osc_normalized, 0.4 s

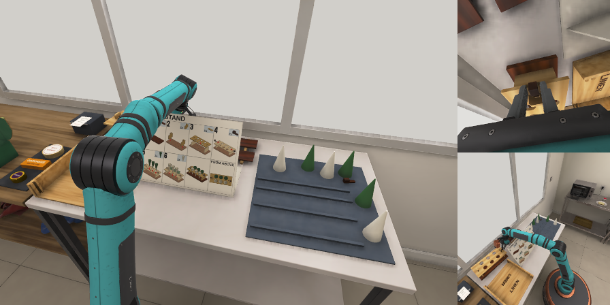R 863 170 109, 5 42 -91, -99 12 0, 25. Camera -16 -319 700, 77 19 -61, 24 -97 1

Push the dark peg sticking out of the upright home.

[-0.001, 0.001, 0.078, 0.000, 0.000, 0.000, 0.44]
